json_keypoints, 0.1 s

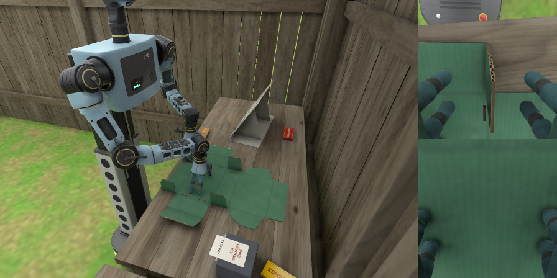R 361 -4 14, 0 0 -100, -3 100 0, 112, tips 19 -67 130, 19 65 132, -19 66 131, -19 -65 131. L 243 146 57, 0 1 -100, -3 100 1, 73, tips 19 45 131, 19 -44 131, -19 -44 131, -19 45 132. Base. Camera 715 -742 808, -32 76 -56, 92 39 -1
{"right": {"points": [360.3, -4.7, 134.5, 362.9, -70.2, 14.3, 358.5, 61.4, 14.6], "thumb": [18.7, -67.2, 130.3], "index": [18.6, 64.6, 131.5], "middle": [-18.6, 66.3, 130.9], "ring": [-18.6, -64.6, 131.2]}, "left": {"points": [242.8, 145.3, 176.5, 241.6, 192.7, 56.8, 244.3, 99.3, 56.2], "thumb": [18.5, 45.4, 131.2], "index": [18.6, -44.2, 131.4], "middle": [-18.6, -44.3, 131.3], "ring": [-18.6, 44.8, 131.6]}, "base": [0.0, 0.0, 0.000]}

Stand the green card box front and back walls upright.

{"right": {"points": [359.5, -5.6, 125.0, 361.0, -71.5, 5.1, 356.8, 60.1, 5.0], "thumb": [18.7, -64.2, 131.5], "index": [18.6, 70.0, 129.6], "middle": [-18.6, 68.0, 130.4], "ring": [-18.6, -68.4, 130.3]}, "left": {"points": [245.0, 144.9, 176.4, 243.5, 193.2, 56.7, 246.3, 97.7, 56.2], "thumb": [18.5, 45.8, 131.4], "index": [18.6, -46.0, 131.3], "middle": [-18.6, -46.2, 131.4], "ring": [-18.6, 45.9, 131.7]}}
